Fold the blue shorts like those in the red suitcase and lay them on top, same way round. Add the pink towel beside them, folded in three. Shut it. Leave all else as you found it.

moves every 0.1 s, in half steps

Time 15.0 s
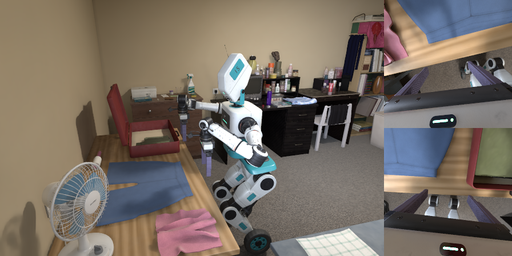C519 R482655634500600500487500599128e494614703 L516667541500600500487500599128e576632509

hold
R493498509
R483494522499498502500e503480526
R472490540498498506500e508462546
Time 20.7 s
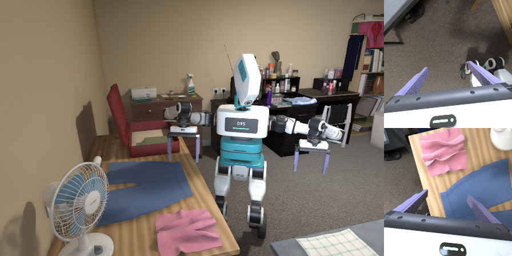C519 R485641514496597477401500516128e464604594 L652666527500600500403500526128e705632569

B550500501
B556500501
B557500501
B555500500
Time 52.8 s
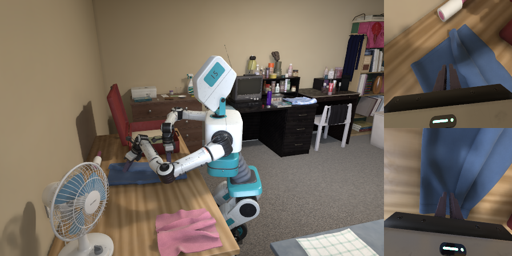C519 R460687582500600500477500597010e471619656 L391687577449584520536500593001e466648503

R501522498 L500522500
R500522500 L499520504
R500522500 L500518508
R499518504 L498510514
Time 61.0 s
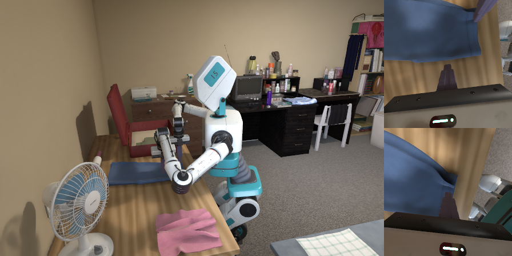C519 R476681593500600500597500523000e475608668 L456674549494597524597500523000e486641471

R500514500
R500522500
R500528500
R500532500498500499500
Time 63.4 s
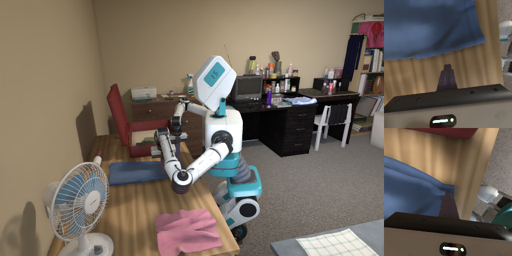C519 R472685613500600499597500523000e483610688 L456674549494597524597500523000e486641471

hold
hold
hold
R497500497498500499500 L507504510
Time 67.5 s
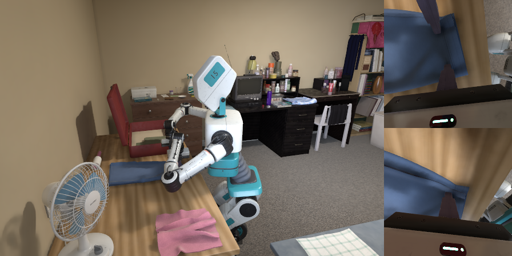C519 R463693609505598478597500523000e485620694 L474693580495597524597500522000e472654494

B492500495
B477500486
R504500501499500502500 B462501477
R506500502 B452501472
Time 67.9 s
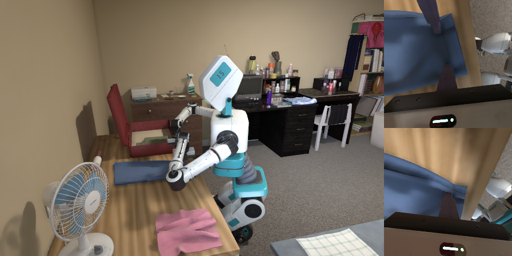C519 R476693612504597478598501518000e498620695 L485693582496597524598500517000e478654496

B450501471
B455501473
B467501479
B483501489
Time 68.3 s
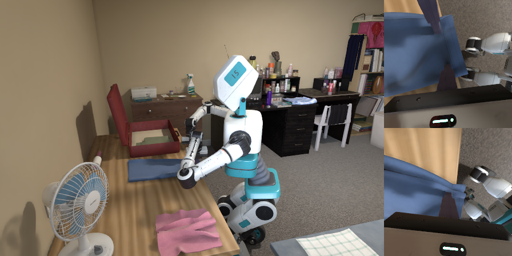C519 R496693615501597478599501511000e527620697 L503693585497597524599500510000e490654500

hold
hold
hold
hold
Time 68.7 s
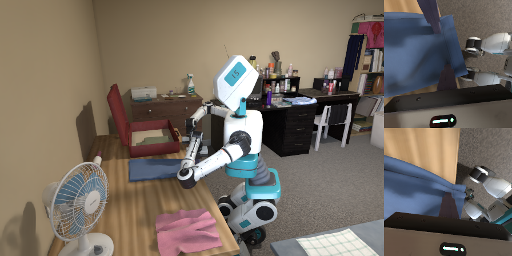C519 R496693615502597478599500511000e528620697 L503693585498597524600500510000e490654500

R498502499
hold
hold
R500492500 L500492500
R500480500 L500480500
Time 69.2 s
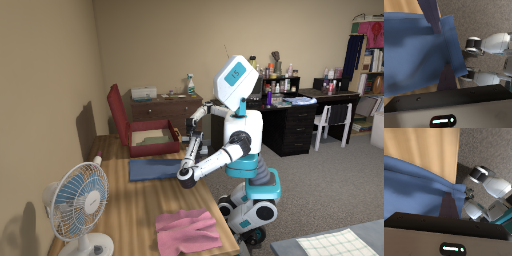C519 R496692615502597478599500511000e528620697 L503692585498597524599500510000e490654500

R500468500 L500468500
R500462500 L500462500e486468506
R500468500 L500468500e487462502
R500476500 L500478500e490468497
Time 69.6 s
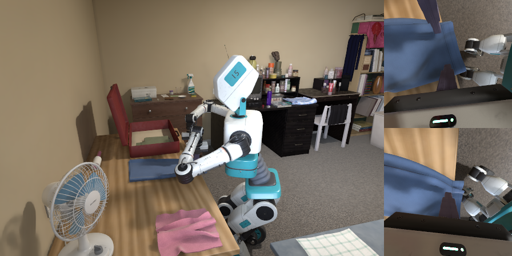C519 R496685615502597478599501511000e529617697 L503685585497597524600500510000e488648501

L500488500
R500496500
hold
R500500500
hold
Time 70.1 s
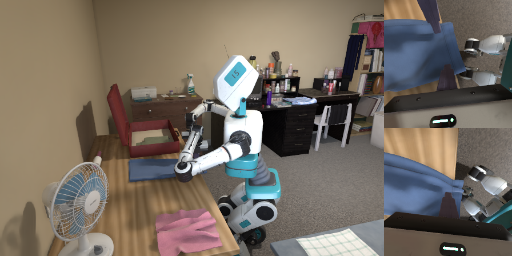C519 R496684615502597478599501511000e529616697 L503684585498597524599500510000e487646501

B494500502
B481500505
B468500509
B456500512
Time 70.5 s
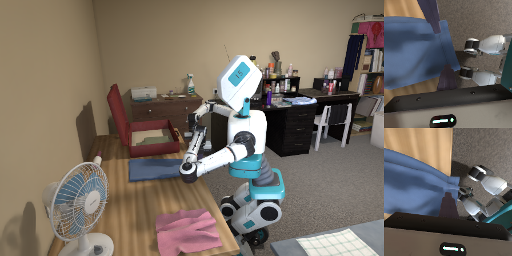C519 R503684612502597478599500512000e535616694 L510684582498597524599500511000e496646498

B448499515
B442499516
B439499517
B440499517
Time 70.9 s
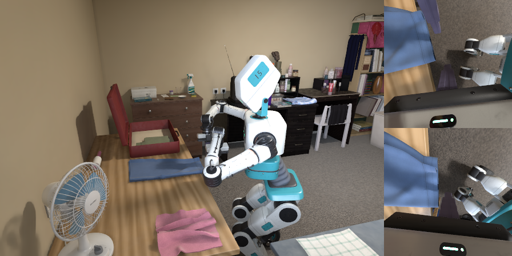C519 R526684603503597478599500517000e554616687 L535684574496597524599500516000e524646489

B443499516
B449499514
B458499511
B470500509
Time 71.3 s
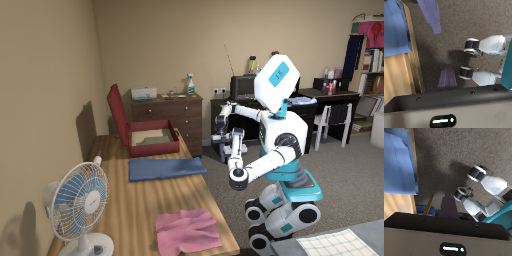C519 R548684596504598478598501521000e572616681 L558684567495597524598500521000e551646482

B483500505
hold
hold
hold
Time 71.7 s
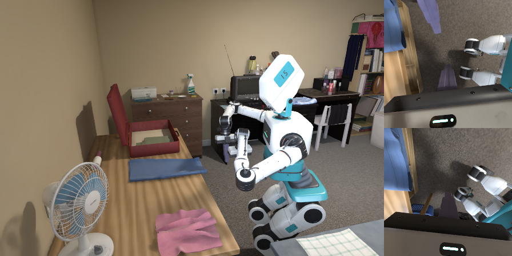C519 R552684595504597478598501522000e575616680 L562684566495597524598500522000e556646481

hold
hold
hold
R494502507498500506540 L493500504498500506540
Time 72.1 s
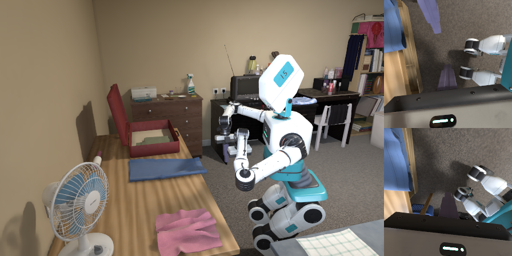C519 R552684595504597478598501522000e575616680 L562684566494597524598501522000e556646481

R486502513496500513540 L485502508498500514540
R478504519494500521540 L478504512496500522540
R473504523493500525540 L471504515495500526540e484480527
R471504527492498527540 L468504516494500527540e482462528
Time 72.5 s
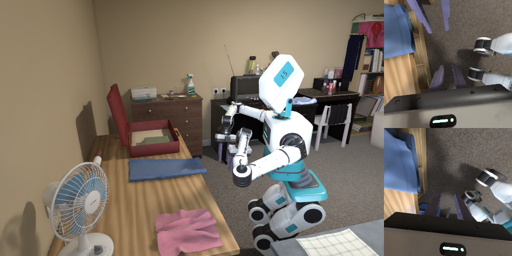C519 R546685600488596473596518522052e581617687 L556685569478595520596518521039e554644485

R469502527492498529530 L468504516494500529540
R469502527492500529500 L468502518496500530526
R471502527494500527500 L468502518496500530500e486478535
R471502527494500527500 L468502518494500529500e483462537
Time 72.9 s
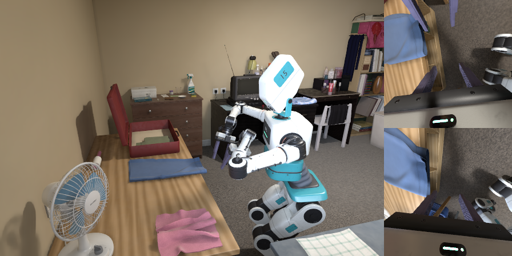C519 R540685606468589468589540521072e590620695 L549685573456589516589540520072e550638493

R469502527492500529500 L468500516494500527500e487458540
R469502527492500529500 L470502516494498527500e486458542
R470502525492498529500 L470502516494500527500e490472543
R470504525492498529500e529514515 L468502516494500529500e493476546
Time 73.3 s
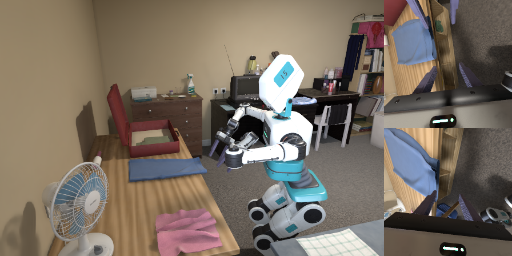C519 R533686611449577462578560519072e601625702 L542686576438578512578559518072e547630502

R469504527492500527500e546520520 L468504516496500530500e494470550
R469502527492500529500 L468504518496500528500e496480551
R468504524492500529500 L468504518494500527500
R467504522492500529500 L466504515494500527500
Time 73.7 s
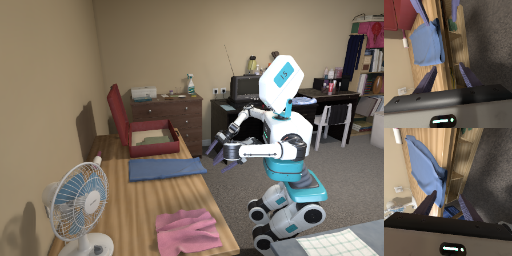C519 R526686617434562458563576514072e610630706 L535687580422562508563576515072e546626513

R468508524494500527500 L468508516494500527500
R472508519495498524500 L473508513493500525500
R475506514494498521500e523536500 L478508510494500519500
R478506510494500519500e527550499 L478506510497500518500
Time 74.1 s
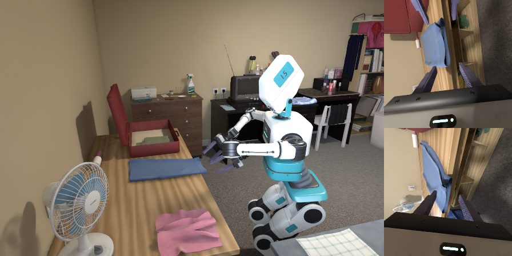C519 R520688620425548454548587511072e616637707 L529688583412548506548587511072e546628522

R481506509496500515500e527562493 L483506510498500516500
R483504510496500513500e532566490 L485506508496500513500
R486504513496500513500e534560489 L486504506496500513500
R484504512498500514500e529556485 L486504506499500512500
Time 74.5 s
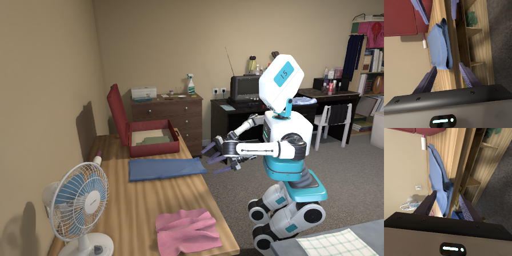C519 R516689623421538453539592509072e623650706 L525689585408538505538592509072e547630527

R484506512498500514500e527552485 L485504508499500512500
R485506510496500513500e524550482 L485506508496500513500
R487504511497502512500e519540485 L488504507497500512500
R492502506e511522491
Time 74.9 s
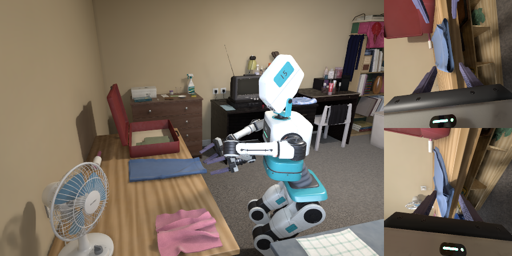C519 R513690625417530452530595507072e628660702 L522690586405530504530595507072e548632532

hold
hold
hold
hold
R495502496 L494502500
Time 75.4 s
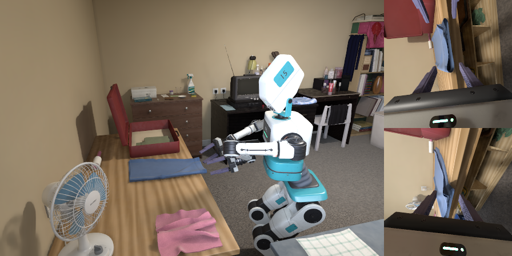C519 R513690625417530453530595507072e628661702 L522690586405530504530595507072e548632532

R490504493 L485504500
R482508491e487520488 L477506500
R476508489e482526482 L473508501
R473508486e480528482 L470508502500502500500
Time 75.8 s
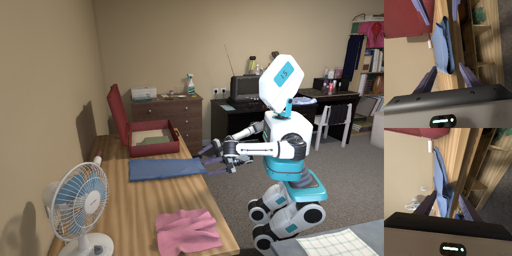C519 R509692623417530452530595507072e625665699 L518692586405530504530595507072e548631530

R473510486e481526480 L472508502
R474508488e483526479 L470510502
R476506489e483524479 L472510502
R480508490e486520484 L477508500
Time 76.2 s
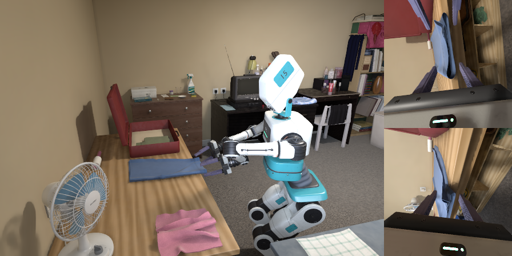C519 R503693620417530452530595507072e621670695 L511694587405530504530595507072e548631528

R486506492e489514487 L484504499
Re496508493 L491502502
R498500499
hold
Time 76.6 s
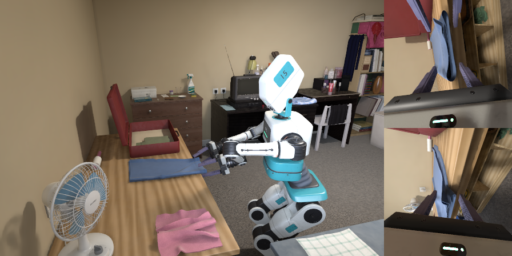C519 R501694619417530453530595507072e620672693 L509694587405530504530595507072e548631528

hold
hold
hold
R499500502
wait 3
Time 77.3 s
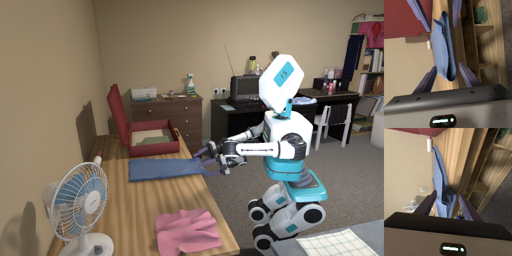C519 R501694619417530453530595507072e619672693 L509694587405530505530595507072e548631528

R500500500500498500460 L500500500500500500460
R500500500500498500460 L500500500500500500460
R500500500500500500460 L500500500500500500460
L500500500500500500460
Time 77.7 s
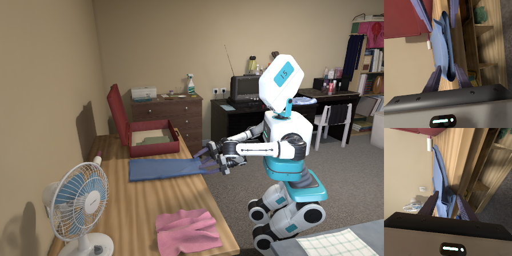C519 R501694619418530452530595507048e619671693 L509694587405530505530595507033e548631528

R500500500500500500460 L500500500500500500460
R500500500498500499490 L500500500500500500490
R500500500500500500490 L500500500500500500490
R500500500500500500490 L500500500500500500495
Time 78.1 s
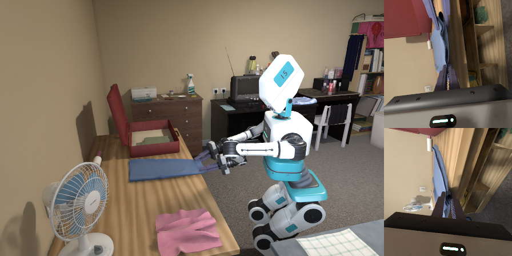C519 R501694619418530452530595507019e619671693 L509694587405530505530595507012e547631528

R498500499500500500490
R498500499500500500490 L500500500500500500490
R500502500500500500495 L500500500500500500495
hold
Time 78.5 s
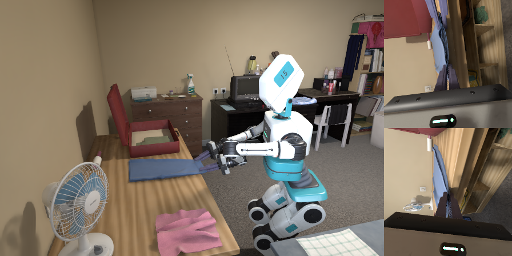C519 R501694619417530452530595507009e619671693 L509694587405530505530595507012e547631528

hold
L500500500500500500494
hold
hold
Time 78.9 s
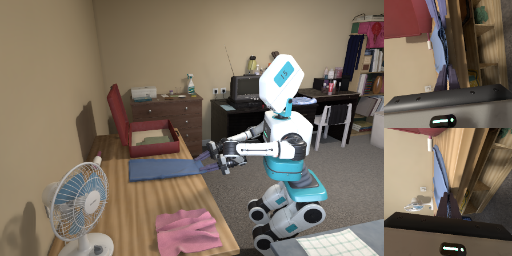C519 R501694619417529452530595507005e619672693 L509694587405530505530595507006e548631528

hold
L500502500500500500490
hold
hold
hold
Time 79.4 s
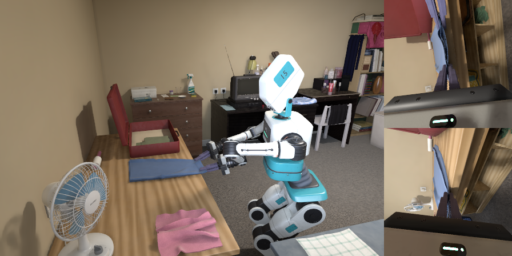C519 R501694619417529452530595507005e619672693 L509694587404529505529595507006e548631528

hold
hold
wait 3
R500494500 L501492498
R499482498 L499480498
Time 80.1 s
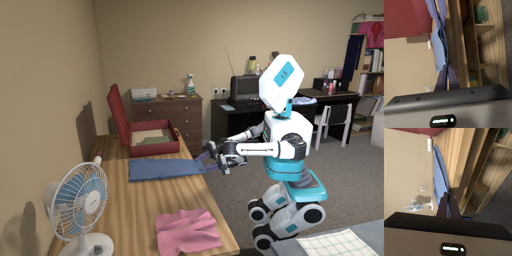C519 R501693619417529452530595507005e619671693 L509693586405529505530595507005e547630528

R497468497 L497468497501500498500
R495456496 L493456496
R491444493501502498500 L488444492499500498500
R489438488501504496500 L485438487499500496500e498446470
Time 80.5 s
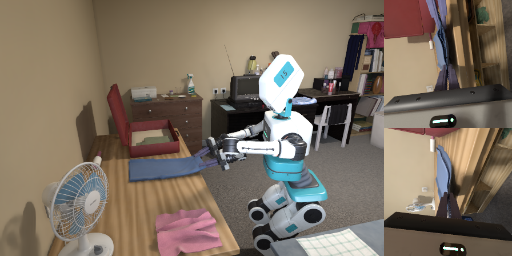C519 R500684618417531453531595507005e616669694 L507684586405531505532595507005e547624523

R485434485502504494500 L484436485501502496500
R485434487502502494500 L483436487501502496500
R485436485502502494500 L481436486502502494500
R485436485502502494500 L482436484502504494500
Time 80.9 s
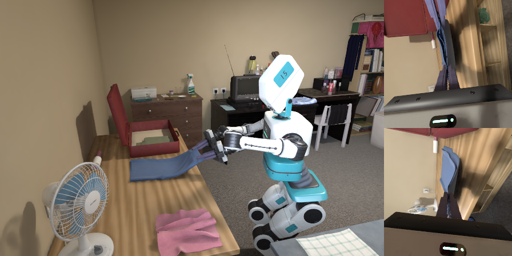C519 R497670615418535455536593507005e607666693 L504670582407535507536593507005e547612514

R484436485502504494500 L480436484502504494500e512452451
R484436485502504494500 L480438484502502494500e515452456
R485436485502504494500 L484438485500502494500
R489436487500504494500 L485436485500504494500
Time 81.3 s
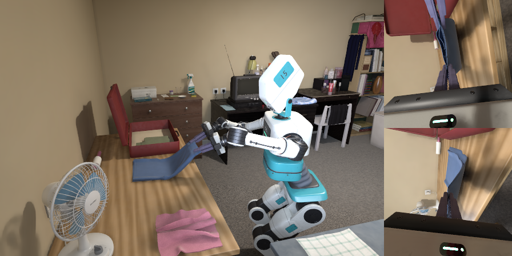C519 R493656611419540458540591508005e595661689 L499656579409540509541591507005e550602503

R493436488500504494500 L487434486502504494500
R495434488502504494500 L489434487502504494500
R497434489502504494500 L491434489501506496500e523466463
R501434488502506494500 L493434488501506496500
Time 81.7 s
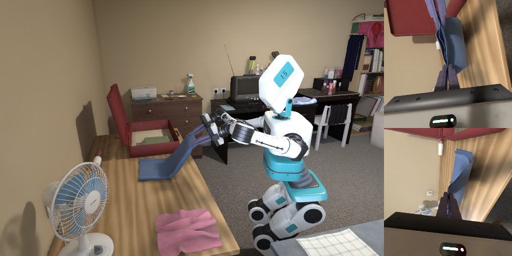C519 R492641609419544460545589507005e585653685 L497641576411544513545589506005e555595494

R505434489500506494500 L497434489500504494500
R507432490499506496500 L501434488500504494500
R509432490501506496500 L503432490501506496500
R509434490502506494500 L501432488501506496500
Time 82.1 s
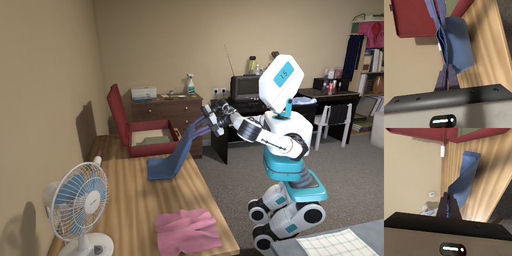C519 R494626606419547464549587505005e577643680 L497626574414547517549587505005e560589487

R509434490500504494500 L503434488500506494500e524474480
R509434492499506496500 L503434490500506494500
R509434490501506496500 L503432490499506496500
R510434488502506494500 L503434488499504496500
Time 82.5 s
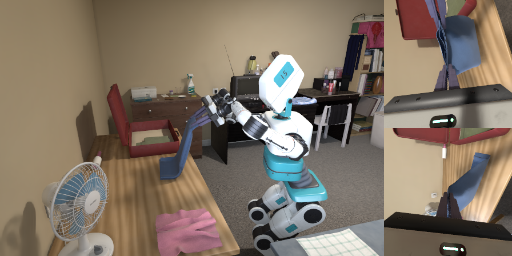C519 R495612604420551468553585503005e571631674 L498612571417551521553585502005e565585483

R509432490500506494500 L503434488502504494500
R509434492499506496500 L503434490502506494500
R509444492501504496500 L503442490501506496500
R508454494501504498500 L502452492501504498500e513482499
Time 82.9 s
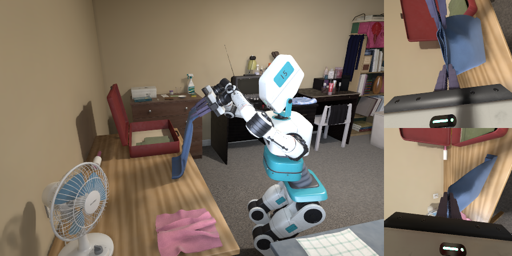C519 R497598602421554471557582501005e567617668 L498598569420555525557582501005e567582482

R505464495501504498500 L502464494499502498500
R503474497 L501476498
R502488499 L501488498
hold
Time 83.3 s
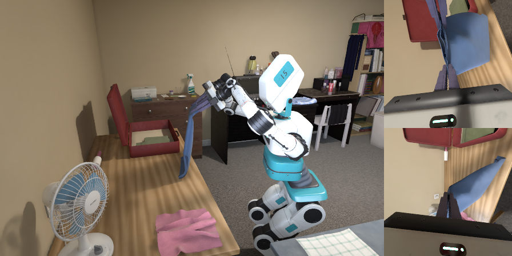C519 R498592601421555472558582501005e567612666 L499592568421556525558582500005e569579483

hold
hold
hold
L500500500
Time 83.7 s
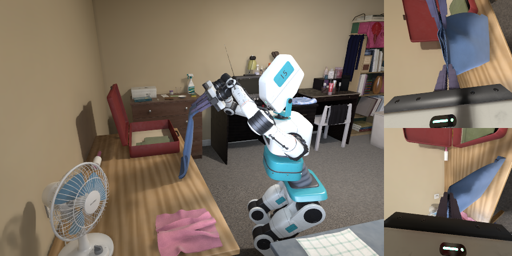C519 R498592601421555472557582501005e567612666 L499592568421556525557582500005e569579483

L498500499
hold
hold
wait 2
R500498500 L500498500
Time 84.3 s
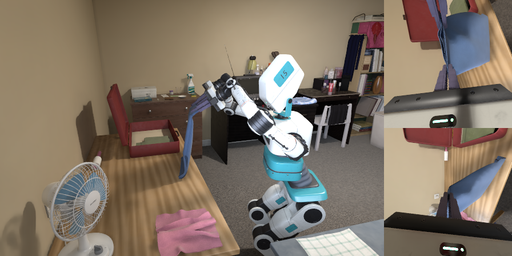C519 R498592601421555472557582500005e567612666 L498592568421556525557582500005e569579483

R500492500 L500492500
R500480500e498484493 L500482500e500482500
R502468501e497472495 L500470500e501468498
R502460499e499460498 L502460501501500498500e501460498
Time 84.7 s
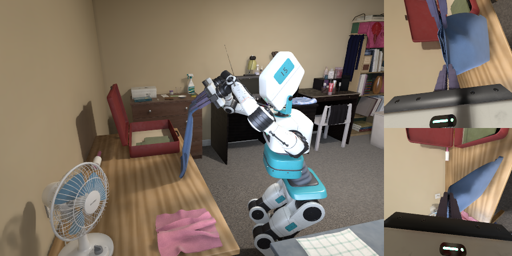C519 R498587601421555472557582500005e567609665 L498587568421556525558582500005e569576483

R500452500e501454498 L502452501e502458501
R500448500e501450496 L500448500e501458502
R502458501e501458498 L500456500e500462500
R500462500e500462500 L500462500e501462498
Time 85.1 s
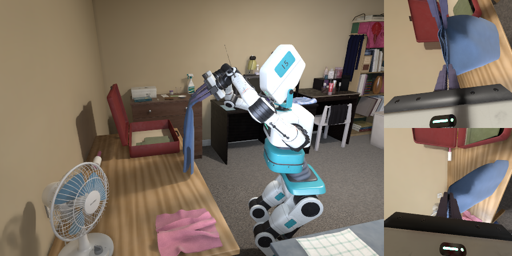C519 R498577601421555472557582501005e567599664 L498576568421556525558581500005e569566483

R500462500e500462500 L500462500e501462498
R500462500e500462500 L502462501e501462498
R502460501e500460500 L502462501e501462498
R500460500e500460500 L500460500e501462498
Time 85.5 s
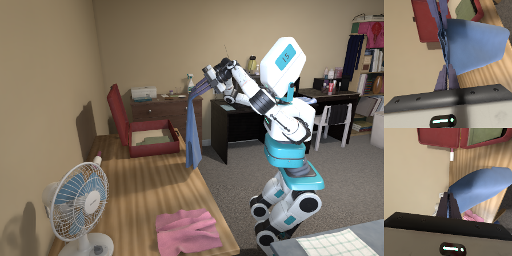C519 R498568601421555472557582501005e567590664 L498568568421556525558581500005e569558483

R500462500e500462500 L500462500e501462498
R500462500e500462500 L500462500e501462498
R502462501e500462500 L500462500e501462498
R502460501e500460500 L501460498e501462498
